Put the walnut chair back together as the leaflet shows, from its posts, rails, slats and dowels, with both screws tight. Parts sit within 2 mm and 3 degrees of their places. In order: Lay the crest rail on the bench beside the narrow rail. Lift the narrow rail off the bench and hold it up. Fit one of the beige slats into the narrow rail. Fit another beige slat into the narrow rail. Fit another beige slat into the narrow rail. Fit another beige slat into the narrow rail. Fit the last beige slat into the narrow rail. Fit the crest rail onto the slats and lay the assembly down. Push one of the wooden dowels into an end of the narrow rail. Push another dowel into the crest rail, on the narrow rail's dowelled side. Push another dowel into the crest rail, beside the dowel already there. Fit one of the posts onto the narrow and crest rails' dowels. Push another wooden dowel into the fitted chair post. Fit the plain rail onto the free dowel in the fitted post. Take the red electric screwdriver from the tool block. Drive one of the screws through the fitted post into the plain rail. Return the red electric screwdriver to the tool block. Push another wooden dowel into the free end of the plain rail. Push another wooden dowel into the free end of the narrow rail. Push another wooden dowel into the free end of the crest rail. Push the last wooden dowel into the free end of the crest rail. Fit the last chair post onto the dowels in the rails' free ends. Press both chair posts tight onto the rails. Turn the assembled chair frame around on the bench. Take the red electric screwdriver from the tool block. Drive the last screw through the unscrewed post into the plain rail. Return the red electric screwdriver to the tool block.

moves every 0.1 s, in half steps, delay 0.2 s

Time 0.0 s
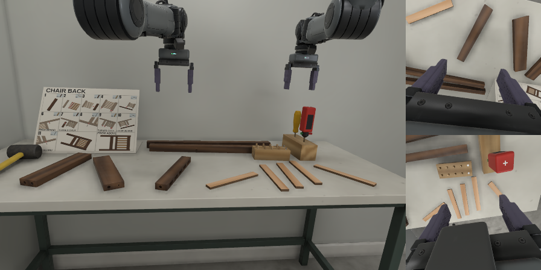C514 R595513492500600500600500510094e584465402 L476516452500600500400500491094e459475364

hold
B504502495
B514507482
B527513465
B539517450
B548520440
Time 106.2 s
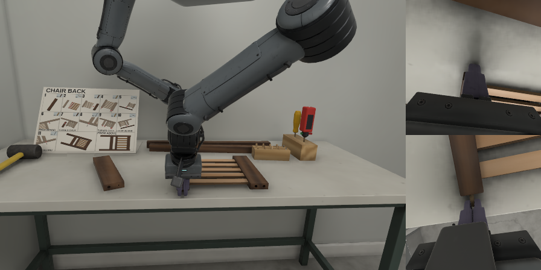C514 R487586412496592539600500510006e543480353 L480585485502597476599500510000e415490471

hold
R500502518 L502502490
R500500513 L502504499
R501500507 L502504509
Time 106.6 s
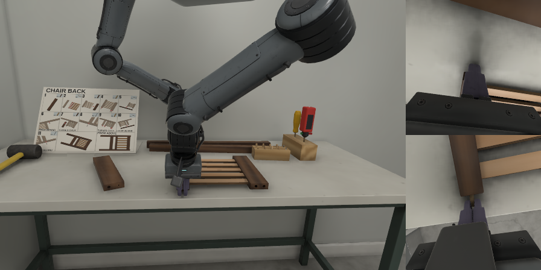C514 R487586412496592539600500510006e542480353 L480585485502597476599500510000e415490471

R501500502503500500514 L509502516
R500500497 L536500517
L564500513
L587500509
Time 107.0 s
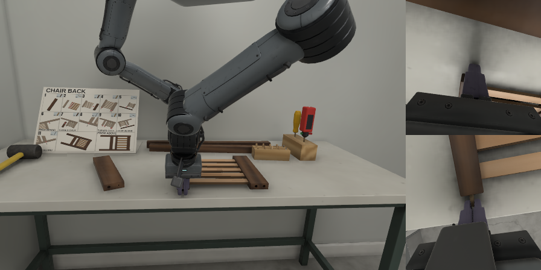C514 R487586413496592540600500510006e543480353 L482586487502597474600500510000e417491473

L596500510
L598500510
R500496500501500502508 L598498510e587508512
R505476496502498499500 L598498510
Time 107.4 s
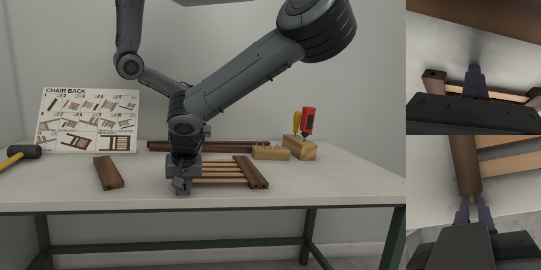C514 R488586412496591540600500510020e543480353 L501586489502596474600500510000e432494477

R513456494503492495500 L600500509
R534460518507474484500 L596500510
R562476547514456470500e556518513 L591500511
R573486564517448464500 L576498511
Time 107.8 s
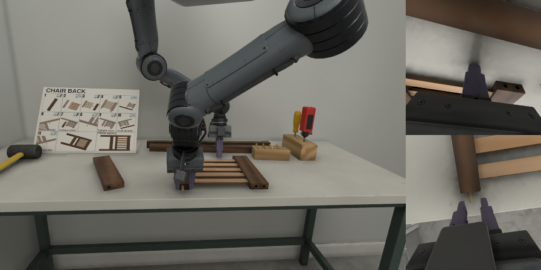C514 R489580412497591542599497515028e545478350 L523586491502596474600500510000e452495481

R572488562516446463500 L555498506
R569488559516446463500 L527500501
R566488559515446466500
R568490560515448466500
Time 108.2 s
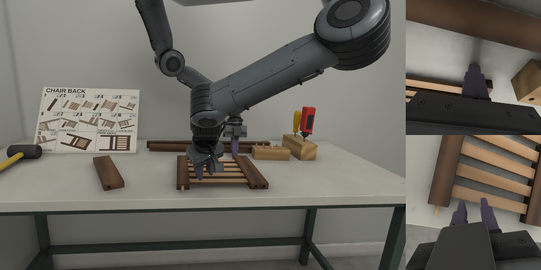C514 R505576425502586552581468549028e558482354 L537586493502597474600500509000e468491484

R568490560517448464500
R569488559517446464500
R569488559517446464500
R568488560517446464500
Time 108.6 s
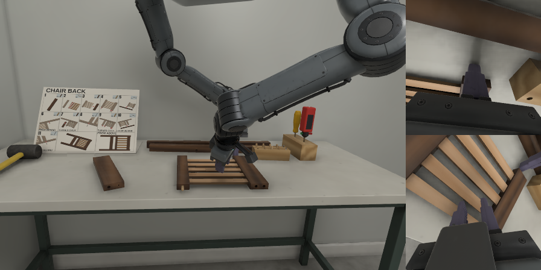C514 R520574438501578562544444570028e574485360 L537586493502597474600500509000e469490484

R565488560516446463500
R569488559514452459500e569492544
R572488559515458453500
R571488561518462450500
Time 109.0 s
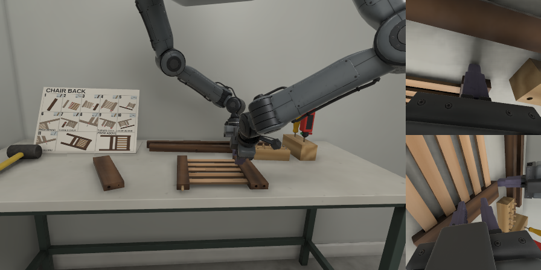C514 R535571451495571570495429571028e591484367 L538586493502597474600500510000e469490484

R569488559517462449500
R571490558517464449500
R572488559518464447500
R569486559518464447500
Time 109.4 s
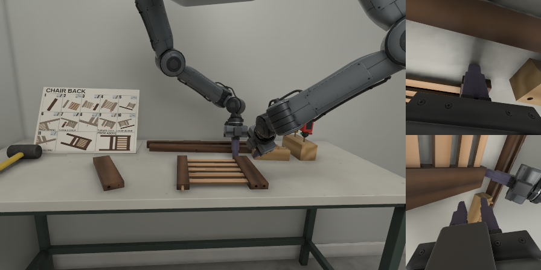C514 R551569464499563578449433554028e602482376 L537586493502597474600500510000e469491484

R568488558518464447500
R568488558518464447500
R568486558517464449500
R567486556517464449500
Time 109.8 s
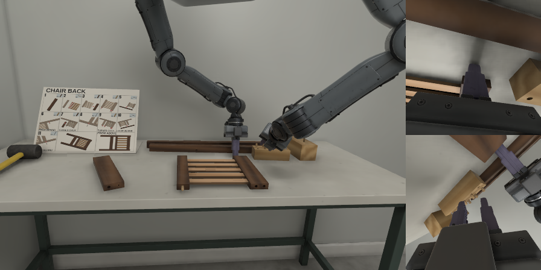C514 R566566477499552586414456526028e609480383 L537586493502597474600500510000e469491484

R563488554515466450500
R551492544511472461500
R536494532509480474500
R519498516505488485500
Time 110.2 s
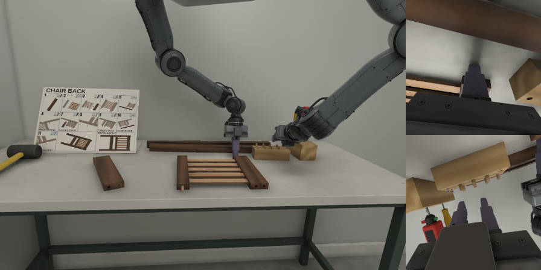C514 R581563489494543590400490498028e616476390 L538586493502597474600500510000e469491484

hold
hold
hold
hold
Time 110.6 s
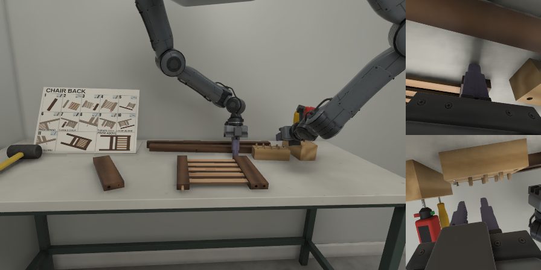C514 R584563492491540591400500490028e618475393 L537586493502597474600500510000e469491484

hold
hold
L501500502
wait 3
R498516501500500500490e492508512
R497534503
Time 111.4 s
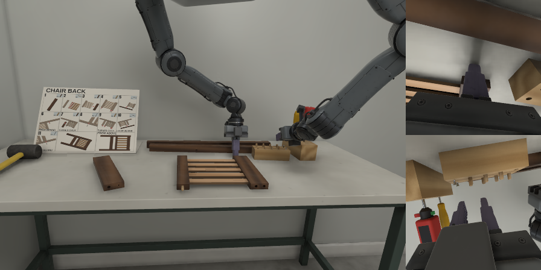C514 R584563492491540591400500490028e618475393 L538586493502597474600500510000e469490485

R495538507 L498500501
R497536508
R499526514
R499516517
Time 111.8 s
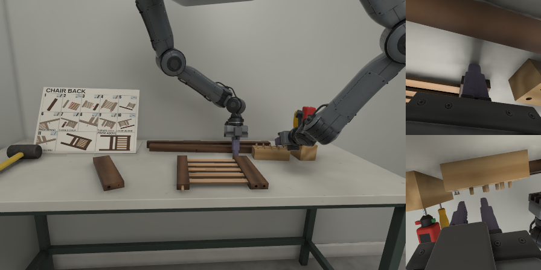C514 R584568493491540591400500490027e614478396 L538586493502597474600500510000e469490485

R499508511
hold
hold
R500500500500500500482
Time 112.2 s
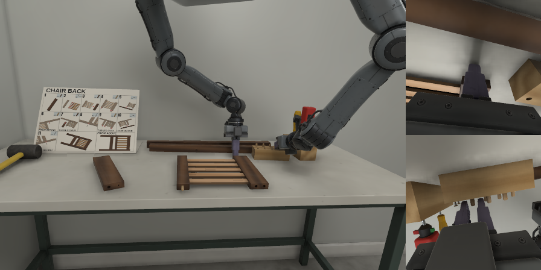C514 R583573496491540591400500490018e611481399 L538586493502597474600500510000e469490485

R500500500
hold
hold
hold
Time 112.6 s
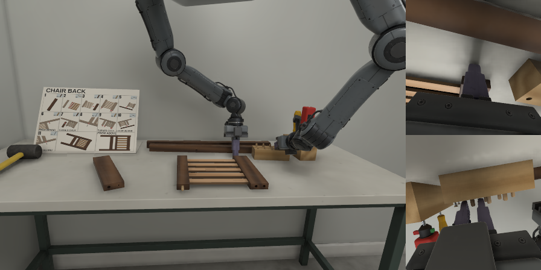C514 R583573496491540591400500490014e611481399 L538586493502597474600500510000e469490485

hold
hold
hold
R500474500
R500450497498502501500
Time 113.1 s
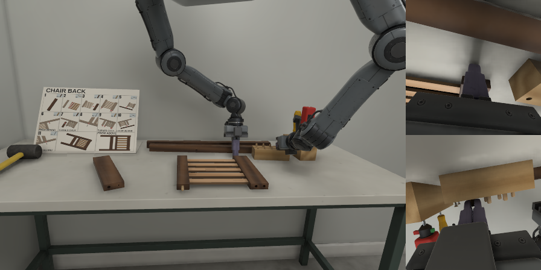C514 R583573496491540591400500490006e611481399 L538586493502597474600500510000e469490485

R496446483495512515500
R485454468490522532500
R477478451487530543500
R473498444485534550500
